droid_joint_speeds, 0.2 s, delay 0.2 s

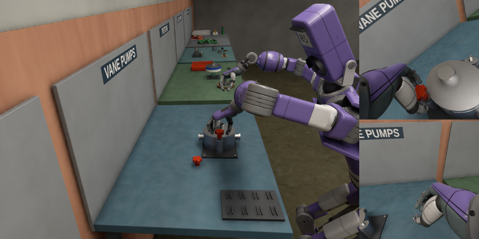R joints 128 79 -88 86 -70 53 -156, 573 -385 192, 11 57 -82, 98 -18 0, 14, tips 15 32 124, 23 61 125, 7 61 125, -10 41 66. L joints 144 22 -111 114 -118 77 -77, 532 12 119, 9 1 -100, -99 -11 -9, 52, tips 15 -13 124, 24 -80 125, 6 -80 125, -10 -40 66. Torso joints 370. Base. Camera 326 1105 698, 31 -85 -42, -95 -31 -6

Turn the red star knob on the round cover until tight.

[0.00, 0.00, 0.00, 0.00, 0.00, 0.00, 0.00, 0.85, 0.000, 0.000, 0.000, 0.000, 0.000, 0.000, 0.000, 0.000, 0.000, 0.000, 0.000, 0.000, -0.03, -0.10, -0.15, 0.21, -0.48, 0.27, 0.37, 0.45, 0.000, 0.000, 0.000, 0.000, 0.000, 0.000, 0.000, 0.000, 0.000, 0.000, 0.000, 0.000, 0.000, 0.000, 0.000, 0.00]
